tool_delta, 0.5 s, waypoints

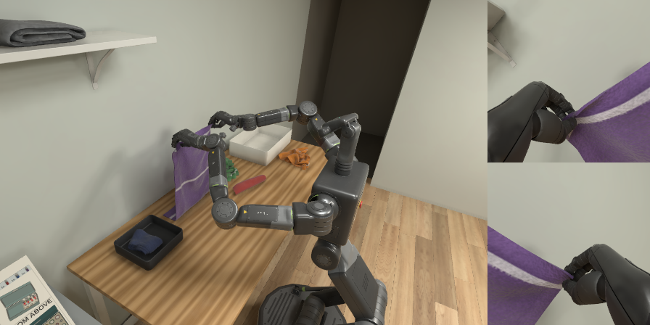R -137 602 1399, -60 73 33, -63 -69 36, 0, tips 15 49 121, 22 59 126, 5 47 122, -13 49 122, -28 51 109. L -264 602 1169, -60 73 33, 64 69 -35, 0, tips 17 -46 122, 21 -62 126, 3 -59 125, -13 -53 121, -28 -55 109. Base. Camera 1052, 2 50 86, 100 -5 0

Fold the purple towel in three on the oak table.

R500412498511500500500t505531480i497472487m500497498r500500500l500500500 L500588498489500500501t505466478i499528488m502512494r500500500l500500500 B500500500
